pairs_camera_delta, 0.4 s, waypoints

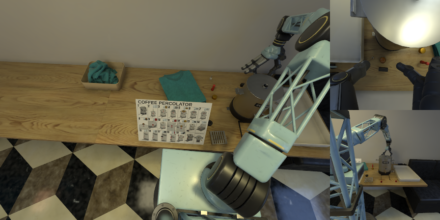R 643 -247 958, -5 73 68, -100 -8 0, 71, tips 0 -53 176, 30 122 160, 0 42 178, -30 119 162. Base. Camera 925, 0 -51 -86

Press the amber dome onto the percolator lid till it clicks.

position x=+2 y=+27 z=+62 rotation rx=-4.6 ry=-2.8 rz=-5.2 grip=-18 thumb thumb_x=+0 thumb_y=+10 thumb_z=-1 index index_x=+0 index_y=+0 index_z=-1 middle middle_x=+0 middle_y=-13 middle_z=-2 ring ring_x=+0 ring_y=+3 ring_z=-2 | base forward=+0 left=+0 turn_left=-0.1
